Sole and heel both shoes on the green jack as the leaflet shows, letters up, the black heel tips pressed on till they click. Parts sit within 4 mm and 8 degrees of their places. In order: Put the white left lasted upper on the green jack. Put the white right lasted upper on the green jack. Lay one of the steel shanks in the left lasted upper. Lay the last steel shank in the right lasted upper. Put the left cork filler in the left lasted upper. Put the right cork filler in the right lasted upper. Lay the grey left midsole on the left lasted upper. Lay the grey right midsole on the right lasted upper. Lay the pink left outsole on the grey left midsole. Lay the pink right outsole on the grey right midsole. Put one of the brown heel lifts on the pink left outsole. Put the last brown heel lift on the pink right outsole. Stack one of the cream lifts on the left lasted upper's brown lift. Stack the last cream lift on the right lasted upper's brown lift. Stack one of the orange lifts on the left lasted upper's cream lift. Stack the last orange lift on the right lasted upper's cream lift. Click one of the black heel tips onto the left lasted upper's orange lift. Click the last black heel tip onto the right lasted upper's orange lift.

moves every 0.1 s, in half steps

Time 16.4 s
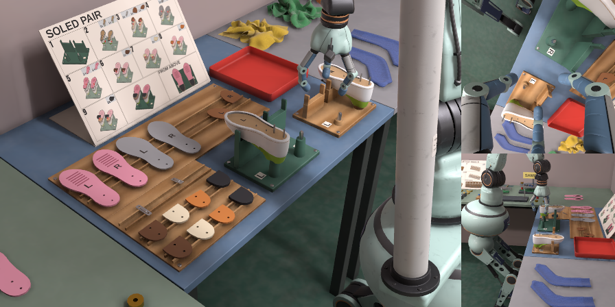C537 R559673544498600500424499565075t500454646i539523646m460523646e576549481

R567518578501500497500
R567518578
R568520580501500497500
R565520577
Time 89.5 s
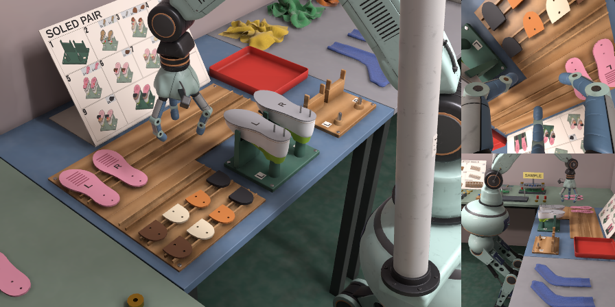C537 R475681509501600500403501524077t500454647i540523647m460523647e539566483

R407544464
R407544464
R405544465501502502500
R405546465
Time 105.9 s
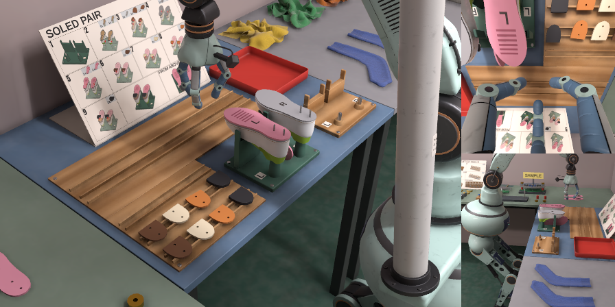C537 R487670523500600500406500466044t500470647i526515647m474515646e549560485

hold
R502500506497518497500t500505500i495497500m504497500
R504502511495538491500m508495500
R506506517494554487500t500505500i495497500m504498501
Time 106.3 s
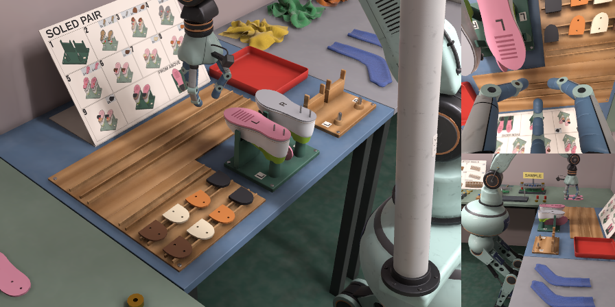C537 R488670524504600497401504484035t500474647i522513647m478512646e548561486

R507506519493562486500t500505500i495497500m504498500
R508506518494566483500t500502499i497498499m502499499
R508506518496566482500t500505498i493496497m507496497
R509506520499566479500t500501500i497499499m502499500
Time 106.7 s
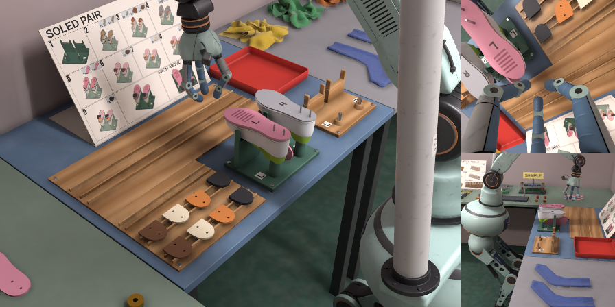C537 R490671528514598489407517533024t500478645i517510645m483510645e544566491

R509506520501564478500t500504499i494497498m505497498
R509506520502566476500t500504499i495497498
R508506518502566476500t500499500i501500500m500500501
R508508518504564475500t500498501i505502502m497502502
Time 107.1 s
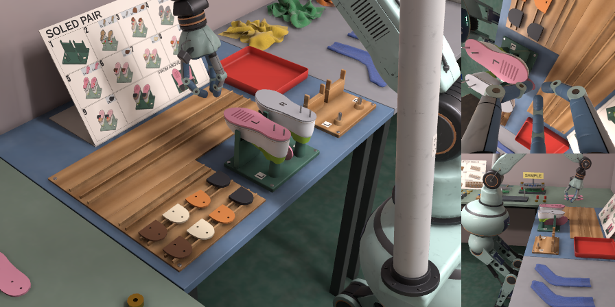C537 R492672532524595481437530572020t500480645i514508644m485509645e539573496

R508508518507564472500t500498502
R508508518509562471500
R508508518509562471500i501501501
R508510518510562469500
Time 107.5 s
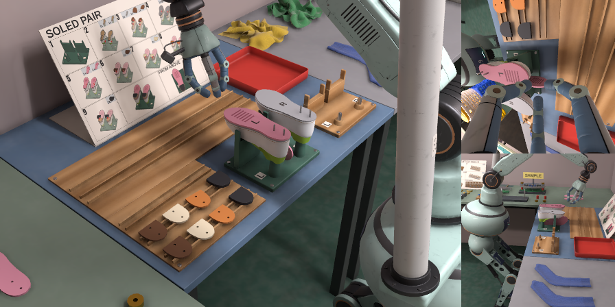C537 R494674536534590474484533593025t500479647i518510647m482510646e535581502

R508510518514560468500
R510510518516558467500
R510514518515556465500
R516524522512552462500
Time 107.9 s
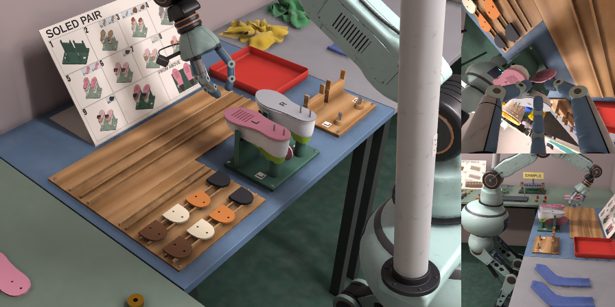C537 R496676540544584467532520592025t500479647i518510647m482511646e531590507

R522536528509546459500
R529550528508540457500
R529562522507536458500
R524566513502522468500
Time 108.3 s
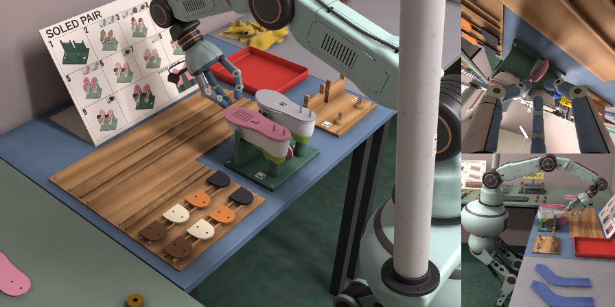C537 R502687545556570456561501579025t500479647i518510647m482511646e527610516

R513560508496506482500
R505538502496500493500
hold
hold
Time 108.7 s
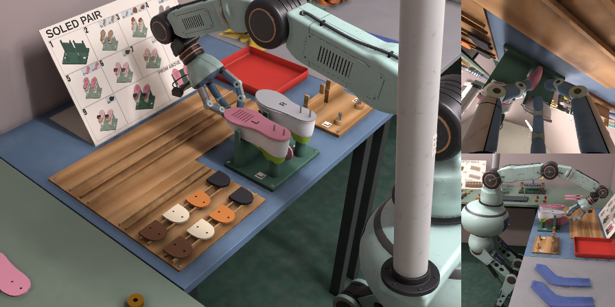C537 R504694545559566454562499579025t500479647i518510647m482511646e525621518

hold
R500500500
R502502499
R509508495
R513516489499502503500
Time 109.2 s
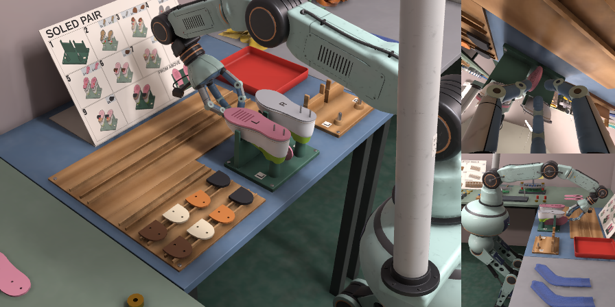C537 R504694545559566454562499579025t500479647i518510647m482511646e525620518

R515520488
R515518488
R515516488
R513514489
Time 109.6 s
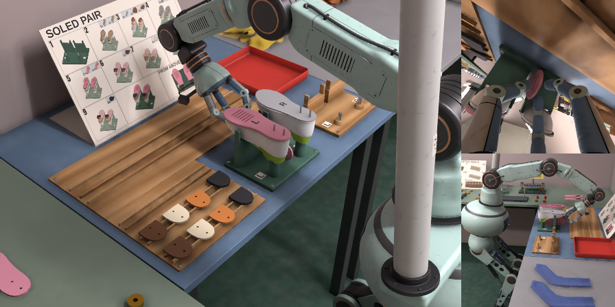C537 R508698542558566453562501578025t500479647i518510647m482511646e526616518

R508508493
hold
hold
Rt500506500i495497500m504498500
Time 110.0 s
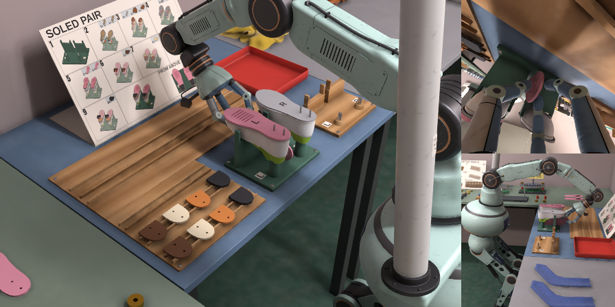C537 R509699541558567453562501578025t500479647i518510647m482511646e527615518

hold
Rt500506500i495497500m504497500
Rt500506500i495497500m504497500
Rt500506500i495497500m504497500
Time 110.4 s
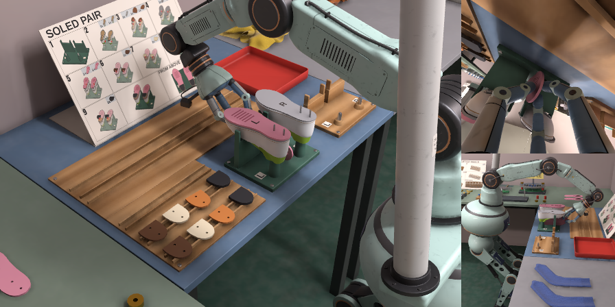C537 R509699541558567453562501578011t500488647i512507647m487507647e527615518

Rt500506500i495497500m504498500
Rt500501499i494497499m505497500
Rt500500499i499499499m505497500
R500502500m506496499
